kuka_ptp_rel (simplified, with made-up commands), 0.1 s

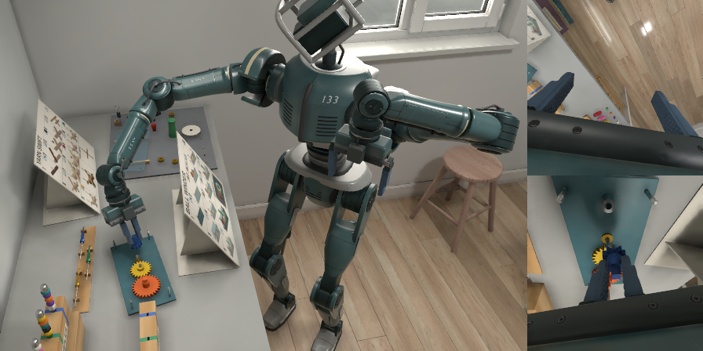R joints 82 48 -108 64 -62 57 110, 558 -317 877, 9 36 -93, -96 27 1, 19. L joints 139 57 -106 110 -57 106 -124, 358 260 1247, 0 0 -100, -4 100 0, 110. Torso joints 453. Base. Camera 1172 555 1932, -65 -43 -63, -57 82 2

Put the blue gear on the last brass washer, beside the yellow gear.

R: PTP_REL {A1 -0.06, A2 -0.97, A3 -1.79, A4 -1.22, A5 1.97, A6 -1.61, A7 -0.51}
R: GRIP(0.0)
L: PTP_REL {A1 0.01, A2 -0.03, A3 0.01, A4 -0.07, A5 0.02, A6 0.04, A7 -0.03}
